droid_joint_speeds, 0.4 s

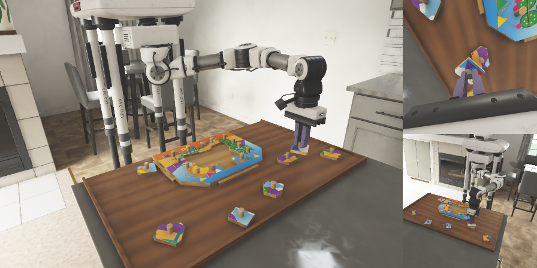R joints -55 98 92 76 82 90 74, 823 178 1002, 1 0 -100, -100 8 -1, 12. Torso joints 688. Base. Camera 1248 -471 1358, -76 51 -40, 57 82 -4

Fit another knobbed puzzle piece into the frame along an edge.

[-0.08, 0.06, 0.00, 0.47, -0.04, -0.05, -1.95, 0.93, 0.002, 0.000, 0.000, 0.000]
